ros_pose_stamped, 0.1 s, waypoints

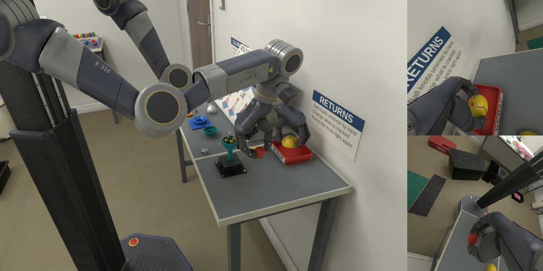R 515 -11 188, 30 8 -95, -92 -24 -31, 19, tips 15 30 124, 24 65 125, 6 63 125, -10 43 56, -22 41 51. L 615 242 58, 0 0 -100, -94 35 0, 48, tips 16 -13 124, 24 -76 125, 5 -77 125, -10 -43 56, -22 -42 51. Base. Camera 525 -624 613, -21 82 -53, 98 20 -7
right_pose: {position: {x: 0.5153, y: -0.0111, z: 0.1876}, orientation: {x: -0.783, y: 0.603, z: -0.095, w: 0.123}}
right_gripper: {position: 0.0190}
right_thumb: {thumb_x: 0.0148, thumb_y: 0.0300, thumb_z: 0.1236}
right_index: {index_x: 0.0236, index_y: 0.0647, index_z: 0.1247}
right_middle: {middle_x: 0.0059, middle_y: 0.0633, middle_z: 0.1248}
right_ring: {ring_x: -0.0099, ring_y: 0.0429, ring_z: 0.0556}
right_little: {little_x: -0.0217, little_y: 0.0413, little_z: 0.0508}
left_pose: {position: {x: 0.6154, y: 0.2417, z: 0.0578}, orientation: {x: 0.572, y: -0.820, z: -0.002, w: 0.001}}
left_gripper: {position: 0.0480}
left_thumb: {thumb_x: 0.0157, thumb_y: -0.0134, thumb_z: 0.1243}
left_index: {index_x: 0.0241, index_y: -0.0757, index_z: 0.1250}
left_middle: {middle_x: 0.0055, middle_y: -0.0770, middle_z: 0.1252}
left_ring: {ring_x: -0.0102, ring_y: -0.0430, ring_z: 0.0559}
left_little: {little_x: -0.0220, little_y: -0.0421, little_z: 0.0510}
base: {forward: 0.0000, left: 0.0000, turn_left: 0.000}

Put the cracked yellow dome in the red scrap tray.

right_pose: {position: {x: 0.5152, y: -0.0108, z: 0.1874}, orientation: {x: -0.787, y: 0.597, z: -0.094, w: 0.124}}
right_gripper: {position: 0.0048}
right_thumb: {thumb_x: 0.0175, thumb_y: 0.0497, thumb_z: 0.1167}
right_index: {index_x: 0.0221, index_y: 0.0542, index_z: 0.1215}
right_middle: {middle_x: 0.0065, middle_y: 0.0562, middle_z: 0.1219}
right_ring: {ring_x: -0.0101, ring_y: 0.0428, ring_z: 0.0555}
right_little: {little_x: -0.0211, little_y: 0.0407, little_z: 0.0514}
left_pose: {position: {x: 0.6146, y: 0.2403, z: 0.0377}, orientation: {x: 0.572, y: -0.820, z: -0.002, w: 0.001}}
left_gripper: {position: 0.0343}
left_thumb: {thumb_x: 0.0166, thumb_y: -0.0254, thumb_z: 0.1224}
left_index: {index_x: 0.0229, index_y: -0.0719, index_z: 0.1248}
left_middle: {middle_x: 0.0064, middle_y: -0.0713, middle_z: 0.1243}
left_ring: {ring_x: -0.0102, ring_y: -0.0427, ring_z: 0.0559}
left_little: {little_x: -0.0215, little_y: -0.0419, little_z: 0.0511}
base: {forward: -0.0003, left: -0.0002, turn_left: 0.000}
